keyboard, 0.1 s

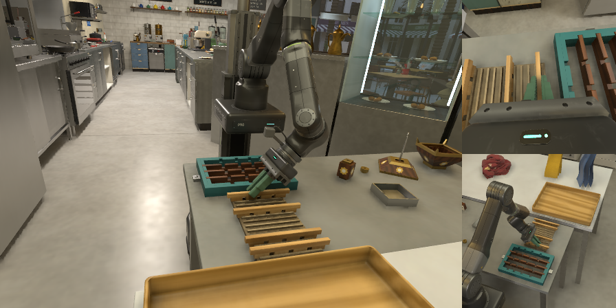R 81 377 638, -64 75 -16, -24 0 97, 9. Base. Camera 396, 2 39 92, 100 -6 0

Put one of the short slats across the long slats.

> r9 x9
